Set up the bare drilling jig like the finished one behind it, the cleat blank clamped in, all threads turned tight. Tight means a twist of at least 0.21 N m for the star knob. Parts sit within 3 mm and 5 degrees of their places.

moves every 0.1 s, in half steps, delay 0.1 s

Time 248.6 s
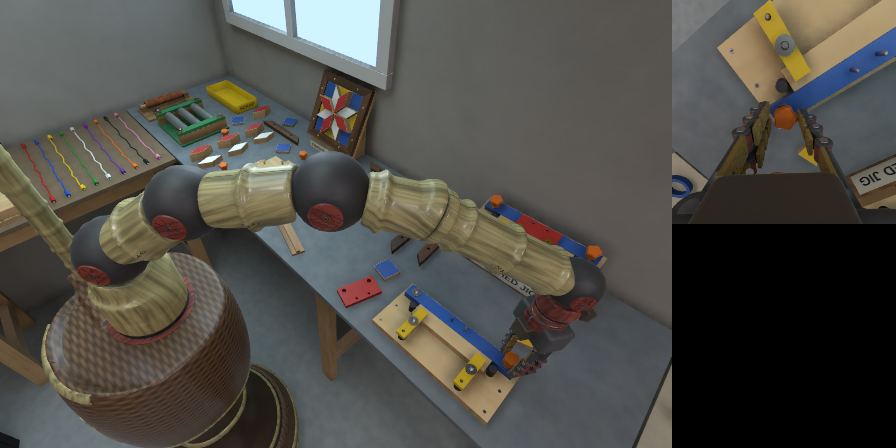C546 R592685330500600500481500598039e495577345

R496496498498392499500
R496496500498388499500
R497494501498388499500
R497496501500388500500
R496496500500388500500
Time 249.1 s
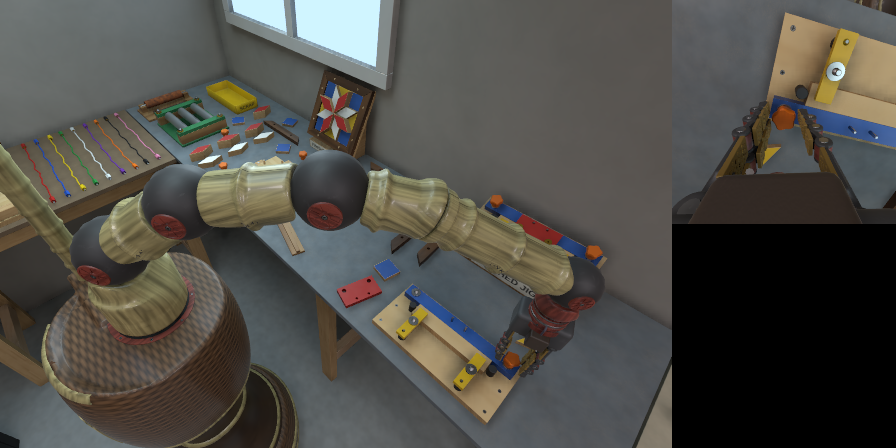C546 R592685330500600500410500544039e495576345

R496496500498388499500
R496494500498388499500
R497496501498388499500
R498496499500388500500
R498496499500388500500
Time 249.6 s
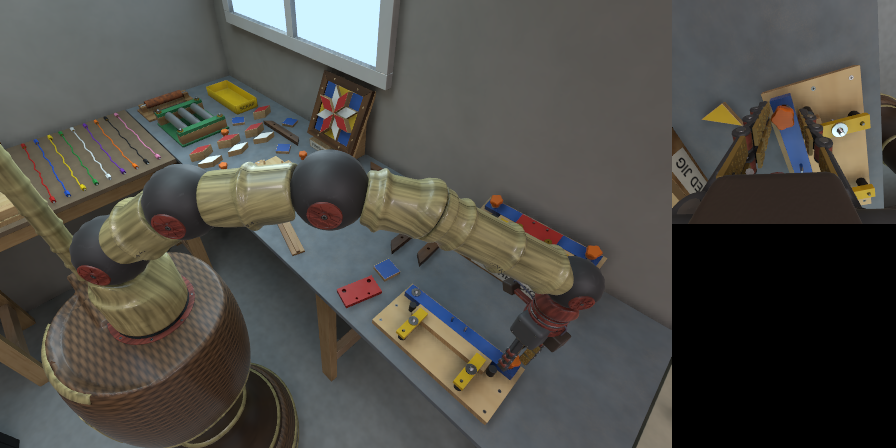C546 R592685331500600500416500445039e495576345

R496496500498388499500
R496496500498388499500
R496494500498388499500
R496496500500388500500
R497496501500388500500
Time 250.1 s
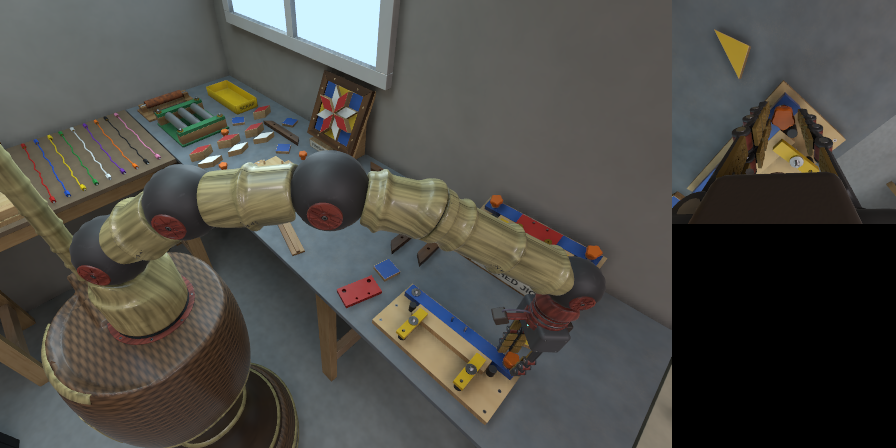C546 R592685330500600500504500400039e495576345

R498496499498394499480
R497496501498428499500
R496496500500466500500
R496496500500488500500
hold
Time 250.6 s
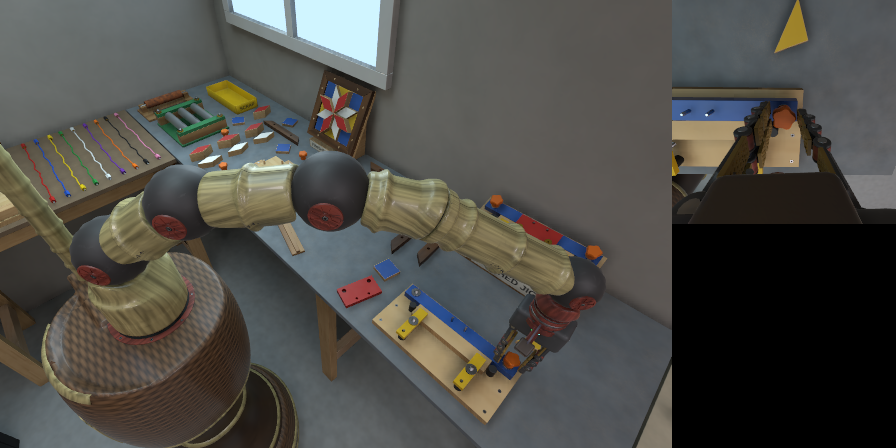C546 R592685330500600500570500429036e495577345

hold
hold
hold
R498496499500544500500
R498496499500588500500
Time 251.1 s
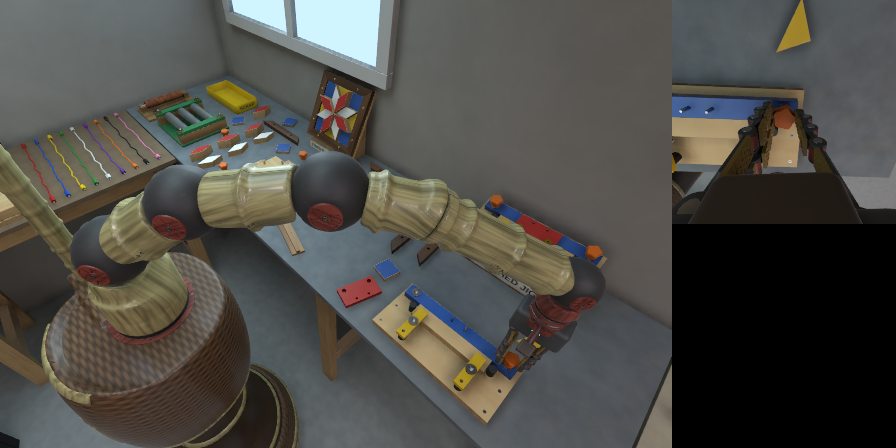C546 R592685330500600500572500431029e495577345

R498496499501608498500
R498496499501608498500
R498496499500608500500
R498496499503608499500
R498496499503608499500
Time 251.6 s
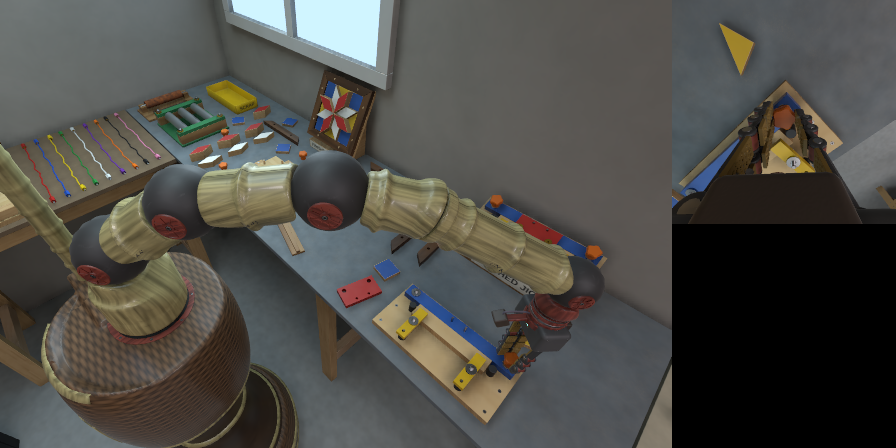C546 R592685331500600500491500400029e495577345

R496496498503608499500
R496496498501610498500
R496496498501610498500
R496496498503608499500
R497496496503608499500
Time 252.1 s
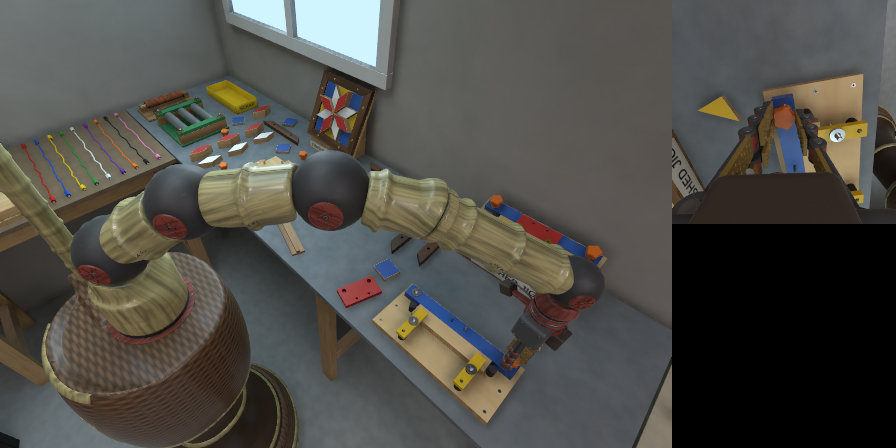C546 R592685331500600500412499453029e495577345

R497496496501608498500
R496496498500608500500
R496496498500608500500
R495496497500602500500
R495494497500568500500
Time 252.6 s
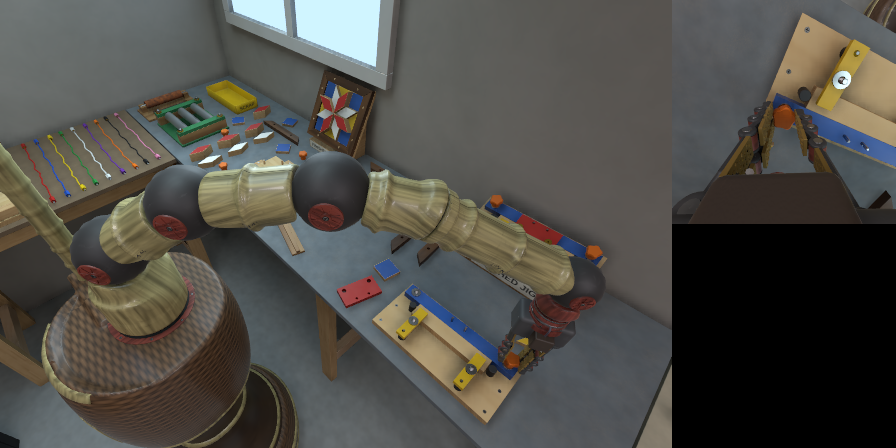C546 R592685331500600500411500546029e495577345

hold
R498494499500508500500
hold
hold
R498494499500502500510
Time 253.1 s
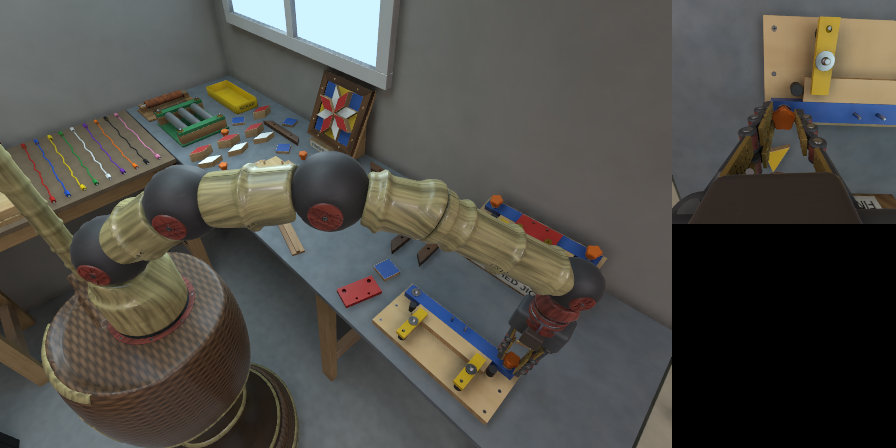C546 R592685331499600500428499570029e495577345

hold
hold
hold
hold
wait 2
R495480502
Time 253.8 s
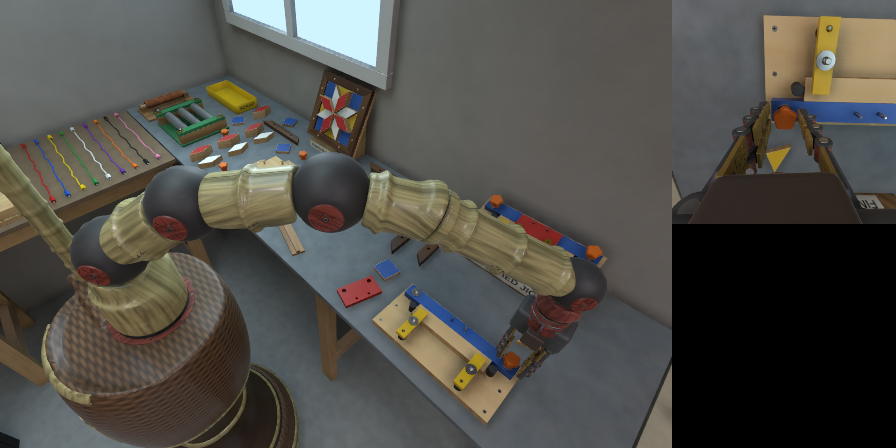C546 R592685330499600500429499570039e495577344

R495464502501500498503
R493452510
R483454523500498500500
R470464549498494499500
R455480573500492500500
